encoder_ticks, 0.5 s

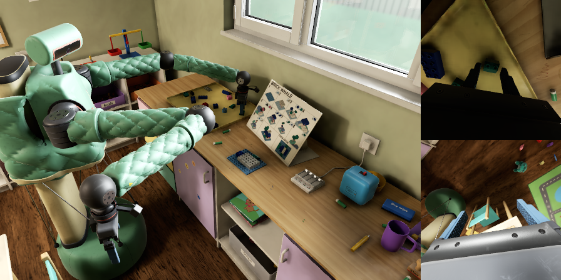R joints 94 13 78 123 81 97 43, 259 -764 958, 0 0 -100, 0 -100 0, 110. L joints 86 29 -93 68 88 -84 11, 977 191 756, 0 0 -100, -47 -89 0, 43. Torso joints 513. Camera 420 -1374 1712, 18 79 -58, 97 -24 -3
3118,2197,2941,3451,2970,3152,2534,110,3027,2383,989,2826,3051,1097,2178,43,513

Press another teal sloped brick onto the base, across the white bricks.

3119,2197,2941,3451,2970,3152,2534,110,3019,2382,989,2824,3046,1104,2177,43,513
